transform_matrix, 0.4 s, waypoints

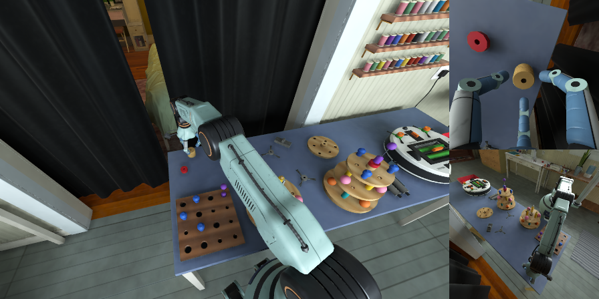R 679 1 63, 0 0 -100, 81 -58 0, 58, tips 0 -37 147, 32 19 146, -32 19 147. Base. Camera 40 170 745, 58 -34 -74, -51 -86 0
matrix: 0.580 0.815 -0.004 0.679 0.815 -0.580 -0.003 0.001 -0.005 -0.001 -1.000 0.063; gripper: 0.058; thumb: 0.000 -0.037 0.147; index: 0.032 0.019 0.146; middle: -0.032 0.019 0.147
base: 0.000 0.000 0.000

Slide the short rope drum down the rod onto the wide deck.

matrix: 0.580 0.815 -0.001 0.677 0.815 -0.580 -0.003 0.000 -0.003 0.001 -1.000 0.036
